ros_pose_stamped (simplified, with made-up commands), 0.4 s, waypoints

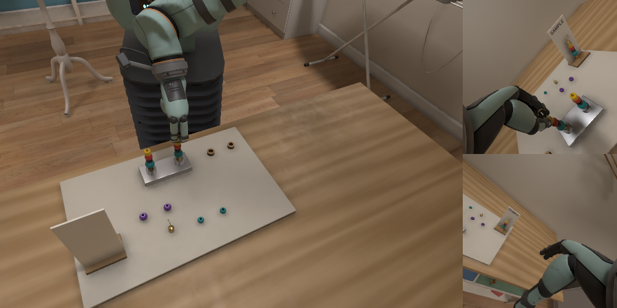R 435 -318 1134, 0 0 -100, 100 0 0, 81, tips 13 -10 103, 18 89 104, 3 90 105. L 471 9 966, 0 0 -100, -96 -29 0, 4, tips 13 -31 105, 20 -47 106, 5 -47 105. Camera 895 31 1401, -63 14 -76, 13 99 8
right_pose: {position: {x: 0.4349, y: -0.3182, z: 1.1342}, orientation: {x: -0.707, y: -0.707, z: 0.000, w: 0.001}}
right_gripper: {position: 0.0806}
right_thumb: {thumb_x: 0.0126, thumb_y: -0.0103, thumb_z: 0.1033}
right_index: {index_x: 0.0178, index_y: 0.0890, index_z: 0.1043}
right_middle: {middle_x: 0.0034, middle_y: 0.0896, middle_z: 0.1053}
left_pose: {position: {x: 0.4714, y: 0.0087, z: 0.9656}, orientation: {x: 0.804, y: -0.594, z: 0.001, w: 0.000}}
left_gripper: {position: 0.0036}
left_thumb: {thumb_x: 0.0134, thumb_y: -0.0308, thumb_z: 0.1047}
left_index: {index_x: 0.0203, index_y: -0.0467, index_z: 0.1060}
left_middle: {middle_x: 0.0051, middle_y: -0.0473, middle_z: 0.1055}

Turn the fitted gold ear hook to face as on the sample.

right_pose: {position: {x: 0.4350, y: -0.3180, z: 1.1342}, orientation: {x: -0.707, y: -0.707, z: 0.000, w: 0.002}}
left_pose: {position: {x: 0.4710, y: 0.0092, z: 0.9603}, orientation: {x: 0.804, y: -0.594, z: 0.001, w: 0.000}}
left_gripper: {position: 0.0000}
left_thumb: {thumb_x: 0.0134, thumb_y: -0.0320, thumb_z: 0.1043}
left_index: {index_x: 0.0201, index_y: -0.0465, index_z: 0.1059}
left_middle: {middle_x: 0.0053, middle_y: -0.0469, middle_z: 0.1050}
